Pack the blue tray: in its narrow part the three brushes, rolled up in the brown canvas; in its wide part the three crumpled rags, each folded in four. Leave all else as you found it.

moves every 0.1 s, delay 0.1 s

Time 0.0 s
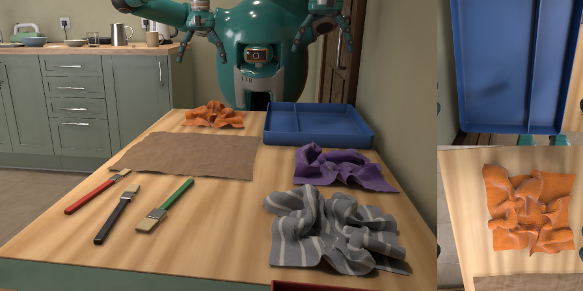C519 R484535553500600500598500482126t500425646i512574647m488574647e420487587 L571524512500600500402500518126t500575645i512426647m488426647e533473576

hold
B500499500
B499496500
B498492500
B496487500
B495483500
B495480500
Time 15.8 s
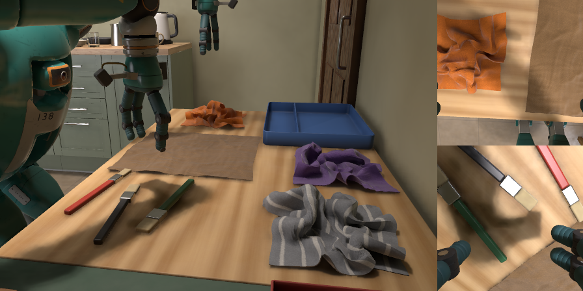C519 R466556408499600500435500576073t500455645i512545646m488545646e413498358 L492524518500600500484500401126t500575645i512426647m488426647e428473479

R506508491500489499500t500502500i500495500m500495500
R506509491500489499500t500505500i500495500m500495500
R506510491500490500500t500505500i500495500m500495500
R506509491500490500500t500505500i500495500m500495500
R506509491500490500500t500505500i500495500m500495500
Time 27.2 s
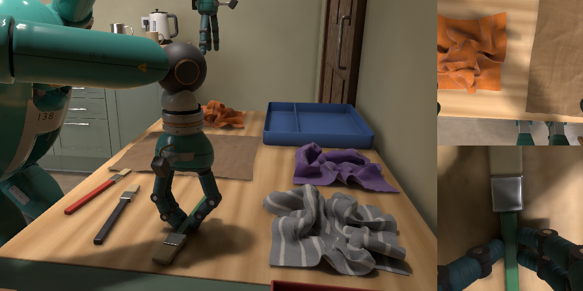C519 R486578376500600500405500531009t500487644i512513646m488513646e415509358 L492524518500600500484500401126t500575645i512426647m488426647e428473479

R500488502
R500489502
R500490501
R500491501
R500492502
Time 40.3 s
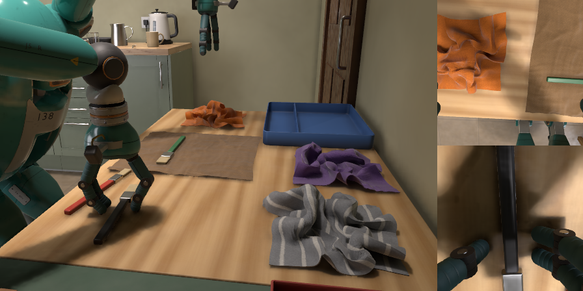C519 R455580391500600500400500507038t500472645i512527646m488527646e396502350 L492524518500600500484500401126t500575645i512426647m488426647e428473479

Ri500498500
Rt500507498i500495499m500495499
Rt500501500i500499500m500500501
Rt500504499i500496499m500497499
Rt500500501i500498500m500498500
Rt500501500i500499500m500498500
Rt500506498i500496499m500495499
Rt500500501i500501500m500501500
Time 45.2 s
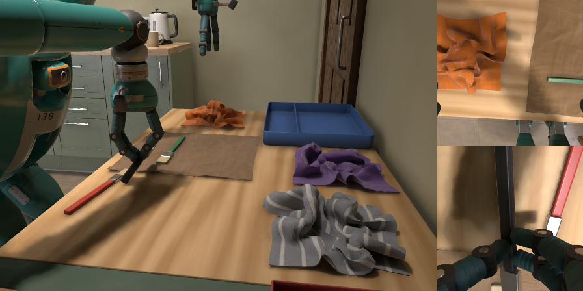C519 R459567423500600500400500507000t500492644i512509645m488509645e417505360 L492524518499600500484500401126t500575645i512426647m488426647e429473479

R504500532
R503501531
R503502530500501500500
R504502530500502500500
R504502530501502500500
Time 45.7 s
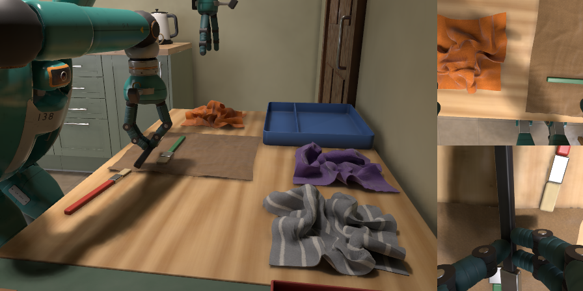C519 R461568440500600500400500508000t500492644i512509645m488509645e430508371 L492524518500600500484500401126t500575645i512426647m488426647e428473479

R503503530501502500500
R503504530500503500500
R504505530500503500500
R504506530500503500500
R503506531500503500500e515502528
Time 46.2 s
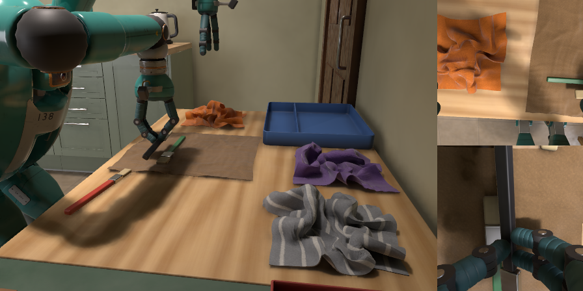C519 R463570456500600500401500513000t500492644i512509645m488509645e440511384 L492524518500600500484500401126t500575645i512426647m488426647e428473479

R503506531500503499500
R503506528500503499500
R502505517
R501502506
R500500500501500500500
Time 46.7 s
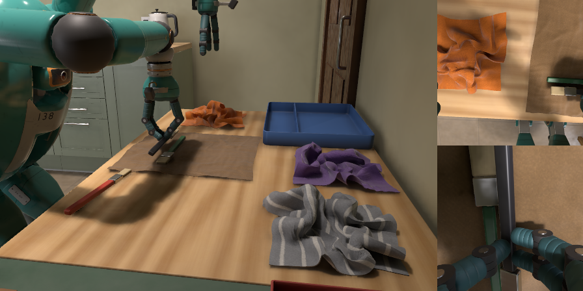C519 R465573469500600500402500518000t500492644i512509645m488509645e447513398 L492524518500600500484500401126t500575645i512426647m488426647e428473479

hold
R500500500
R500502500
R500504500
R499505500
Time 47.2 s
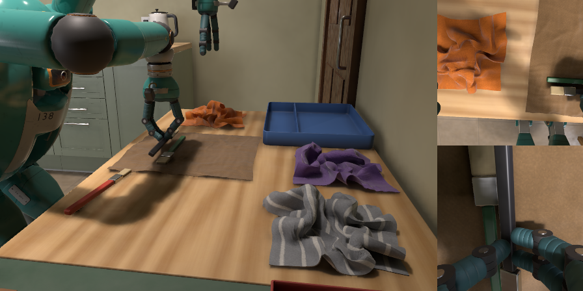C519 R465573469500600500402500518000t500492644i512509645m488509645e447513397 L492524518500600500484500401126t500575645i512426647m488426647e428473479

R499505500
R500505500
R500505500
R499505500
R499505500
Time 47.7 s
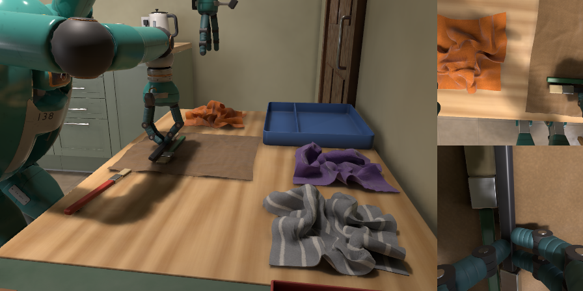C519 R464576469500600500402500518000t500492644i512509645m488509645e446515397 L492524518500600500484500401126t500575645i512426647m488426647e428473479

hold
hold
hold
R500500499t500507496i500495498m500495498
Rt500501499i500499500m500499500
Rt500495501i500505501m500505501
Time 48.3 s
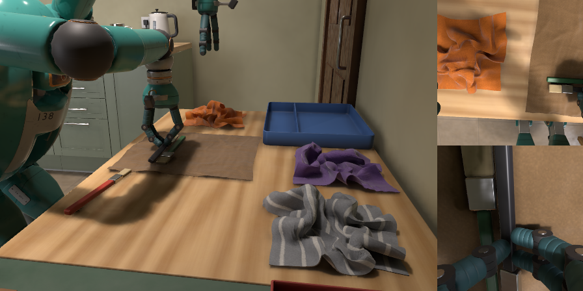C519 R464577469500600500402500518000t500491644i512509645m488509645e446516397 L492524518500600500484500401126t500575645i512426647m488426647e428473479

Rt500493502i500506502m500506502
Rt500493501i500506501m500506501
Rt500496501
Rt500497500i500503500m500503500
Rt500498500
Rt500496500i500504500m500504500
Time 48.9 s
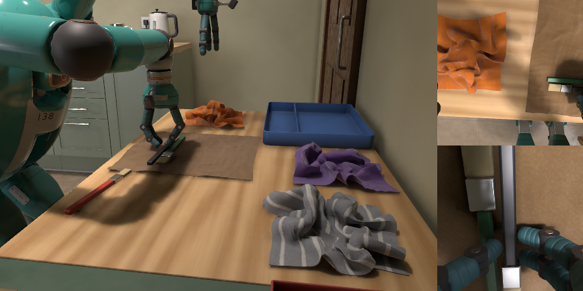C519 R464577469500600500402500518015t500483645i512516646m488516646e446516397 L492524518500600500484500401126t500575645i512426647m488426647e428473479

Rm500503500
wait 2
Rt500498500i500502500m500502500
Rm500502500
R500499500t500496500i500504500m500504500
R500497500
R500492499t500495500i500505500m500505500
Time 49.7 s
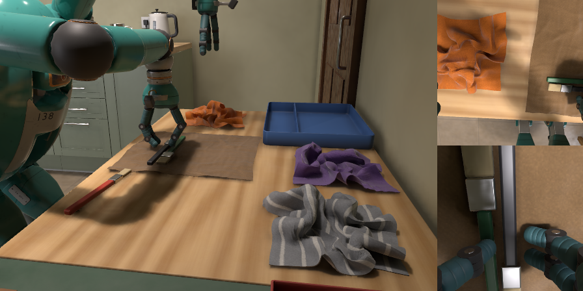C519 R464577469500600500402500518026t500478645i512521646m488521647e446516397 L492524518500600500484500401126t500575645i512426647m488426647e428473479

R500488498t500497500
R499485498t500496500i500505500m500505500
R499482498t500497500i500503500
R500485498m500502500
R500493499
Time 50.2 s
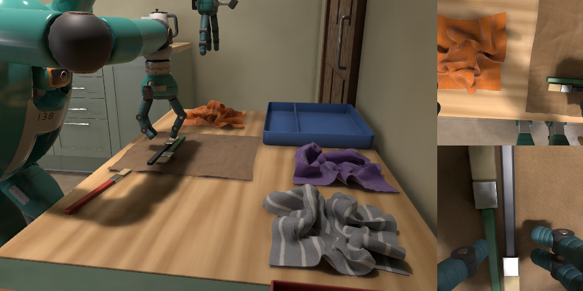C519 R464570468500600500402500518038t500472645i512527647m488527647e446512396 L492524518500600500484500401126t500575645i512426647m488426647e428473479

hold
hold
R495498489t500499500i500501500m500501500
R491496477
R489496472t500499500i500501500
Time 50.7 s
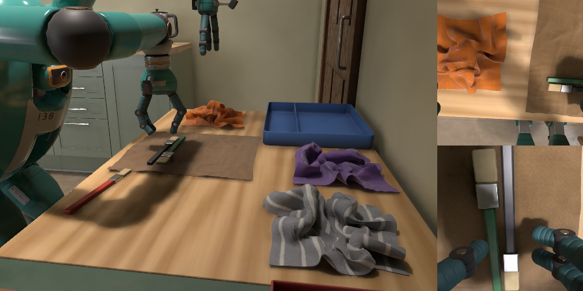C519 R463568466500600500402500518040t500471646i512528647m488528647e445511394 L492524518500600500484500401126t500575645i512426647m488426647e429473479

R489497472t500499500i500501500m500501500
R489497473t500499500i500501500m500501500
R490498473t500499500i500502500m500502500e484493476
R490499473t500499500
R489499473t500498500
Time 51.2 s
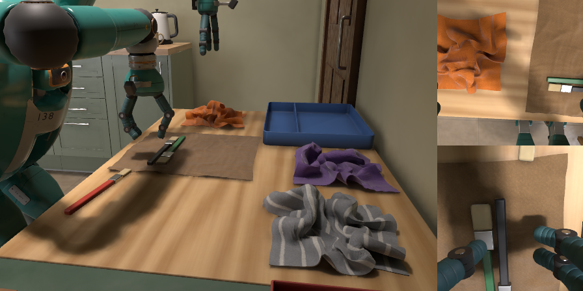C519 R457566451500600500402500518043t500469646i512529647m488529647e437509380 L492524518500600500484500401126t500575645i512426647m488426647e429473479

R489499474m500501500
R490499474t500499500
R490500474
R490501473499501500500
R490502474499502500500
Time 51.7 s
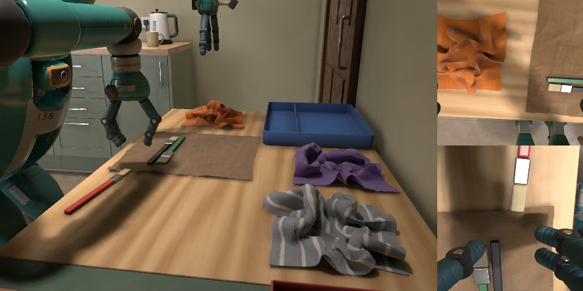C519 R452566437500600500402500518046t500468645i512530647m488531647e426507367 L492524518500600500484500401126t500575645i512426647m488426647e429473479

R490503474500503500500
R490504474500503501500
R490505474500504501500
R490506475500505500500
R490506475500505500500
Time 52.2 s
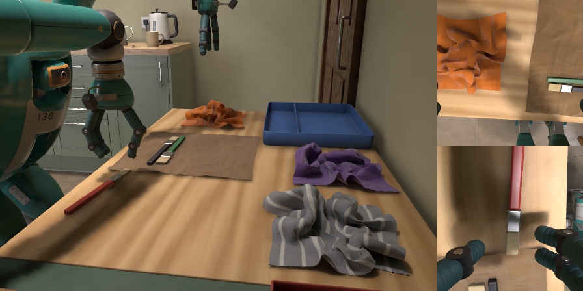C519 R446568423500600500403500523046t500468645i512530647m488531647e413504357 L492524518500600500484500401126t500575645i512426647m488426647e429473479

R490507475500505500500
R490507476500505500500
R494504486
R498501495
hold
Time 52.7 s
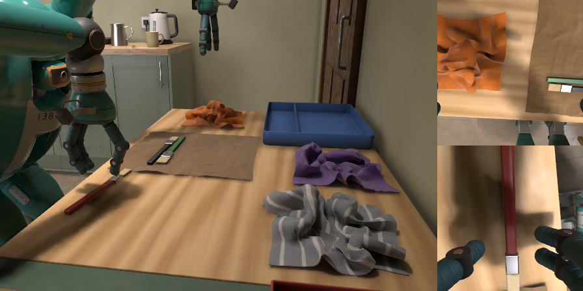C519 R441571411500600500405500531046t500468645i512530647m488531647e400501351 L492524518500600500484500401126t500575645i512426647m488426647e429473479

hold
R500505500
R500510500t500501500i500499500m500499500e503500501
R500512500e502503501
R500511501e502503500
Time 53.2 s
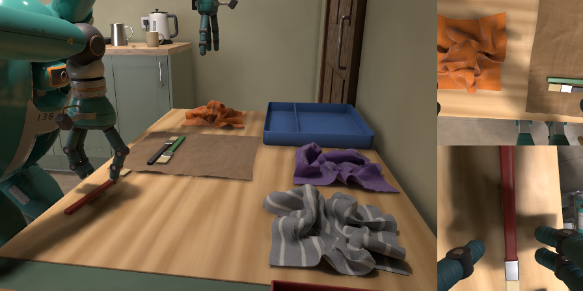C519 R441574411500600500405500531045t500468646i512530647m488530647e400501351 L492524518500600500484500401126t500575645i512426647m488426647e428473479

R499510501e502506501
R500509500t500501500m500499500e501506500
R500508500e501503500
R500507500
R500504500i500499500
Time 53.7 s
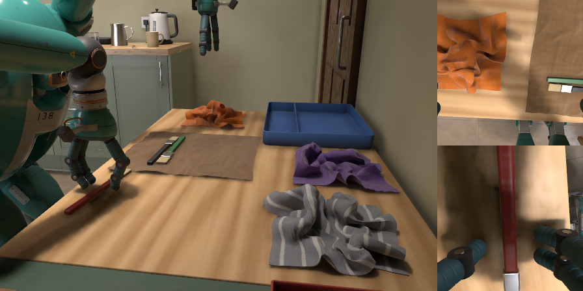C519 R441579411500600500405500531043t500469646i512530647m488529647e401504351 L492525518499600500484500401126t500575645i512426647m488426647e429473479

R499503500
hold
hold
Rt500503500i500497500m500497500
Rt500504499
Rt500503500
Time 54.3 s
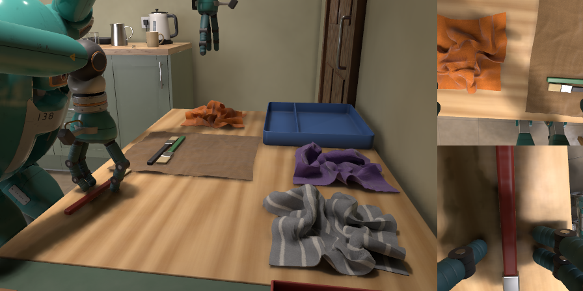C519 R441580411500600500405500531040t500471645i512528647m488528647e401504351 L492524518500600500484500401126t500575645i512426647m488426647e428473479

Rt500503500i500498500m500498500
Ri500497500m500497500
R501501500t500502500
Rt500505499i500495499m500495499
Rt500502500i500499500m500499500
Rt500502500i500498500m500497500
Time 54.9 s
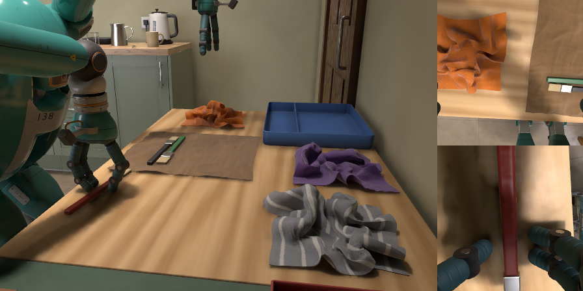C519 R441580411500600500405500531031t500476645i512523646m488524646e401505351 L492524518500600500484500401126t500575645i512426647m488426647e429473479

Rt500502500m500498500
Rt500501500
Rt500502500i500498500m500498500
Rt500505499i500496499m500496499
Rt500507498i500494499m500495499
Rt500507498i500494499m500494499
Rt500498501i500500501m500500501
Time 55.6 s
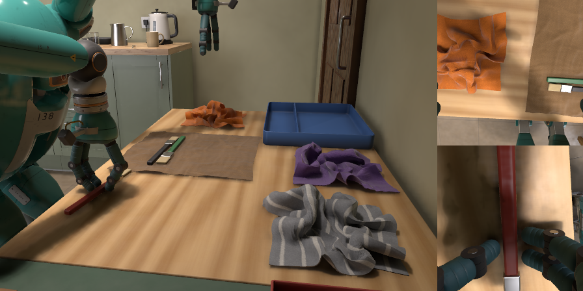C519 R441580411500600500405500531017t500484644i512517646m488517646e401505351 L492524518500600500484500401126t500575645i512426647m488426647e428473479

Rt500499501i500501500m500500501
Rt500499502i500500501m500500501
Rt500501500i500499500m500499500
Rt500504499i500496499m500496499
Rt500501500i500499500m500499500
Rt500503499i500498499m500497499
Rt500498501i500501501m500501500
Rt500502500i500499500m500498500
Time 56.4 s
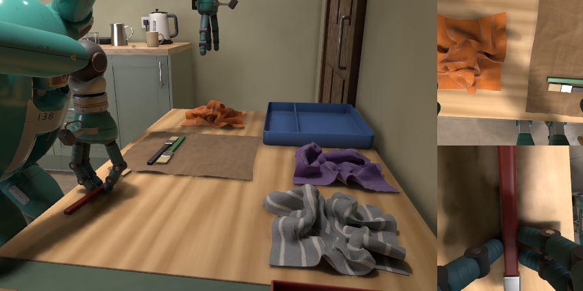C519 R441580411500600500405500531012t500485644i512515646m488514646e401505351 L492524518500600500484500401126t500575645i512426647m488426647e428473479

Rt500505498i500496499m500496499
Rt500507497i500494498m500494498
hold
Rt500506498m500494498
hold
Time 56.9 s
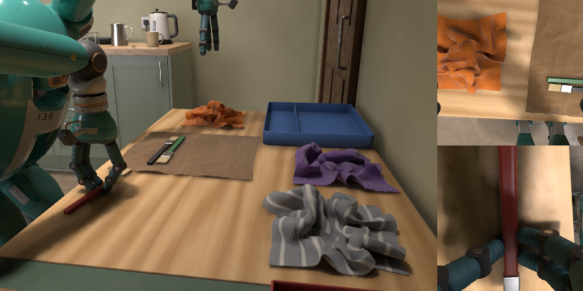C519 R441580411500600500405500531010t500486644i512514646m488513646e401505351 L492524518500600500484500401126t500575645i512426647m488426647e428473479

hold
hold
hold
R500495500
R500490500
R500488500
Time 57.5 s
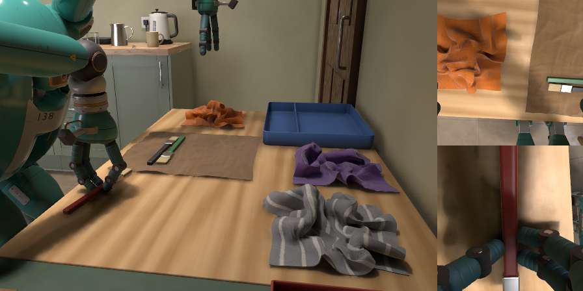C519 R441579411500600500405500531010t500486644i512514646m488513646e401504351 L492524518500600500484500401126t500575645i512426647m488426647e428473479

R500488500
R500489500
R501490501
R501492501
R501493501
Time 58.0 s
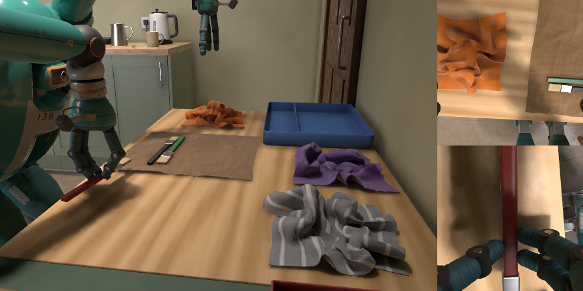C519 R441573411500600500405500531010t500486644i512514646m488513646e400502351 L492524518500600500484500401126t500575645i512426647m488426647e428473479

R503494504
R505495509
R507496516
R509496521
R512496526
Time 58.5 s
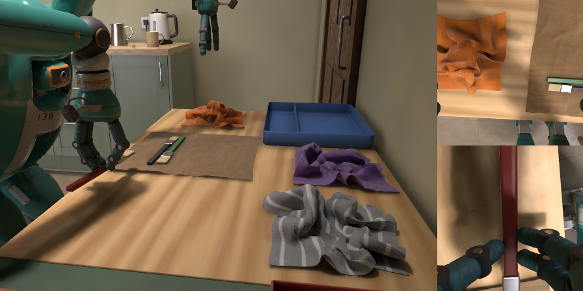C519 R443570415500600500405500531010t500486644i512514646m488513646e405502353 L492524518500600500484500401126t500575645i512426647m488426647e428473479

R513496530
R514497532
R514497532
R513498531e530504524
R513499529
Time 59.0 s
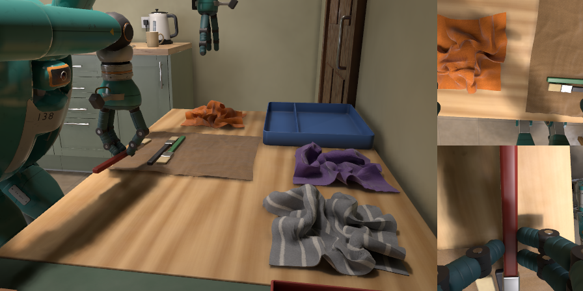C519 R450568431500600500405500531010t500486644i512514646m488513646e421507363 L492524518500600500484500401126t500575645i512426647m488426647e428473479

R512499527
R511500525500499500500
R510501524500498500500
R511502524500497499500
R511502523500497499500
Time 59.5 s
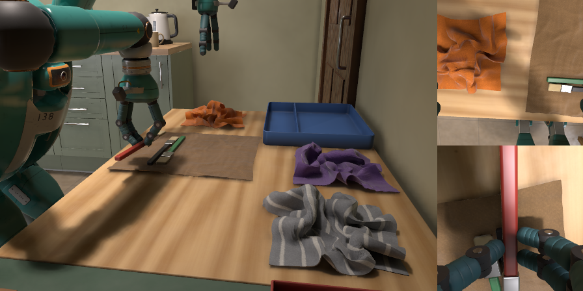C519 R457568445500600500404500530010t500486644i512514646m488513646e434509375 L492524518500600500484500401126t500575645i512426647m488426647e428473479

R510503523500496500500
R510504523501495500500
R510504524501495500500
R510504523500494500500
R510505523500494499500
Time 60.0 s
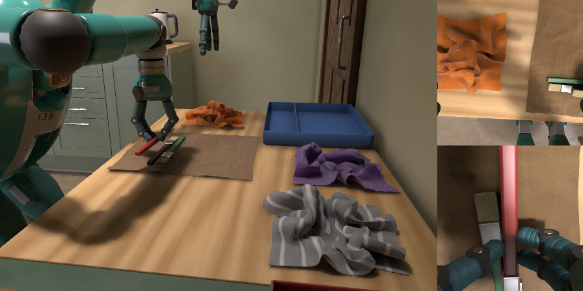C519 R462570458500600500402500522010t500486644i512514646m488513646e442512387 L492524518500600500484500401126t500575645i512426647m488426647e428473479

R510506523500494499500
R509506521500494500500
R506504513500496500500e505499513
hold
hold
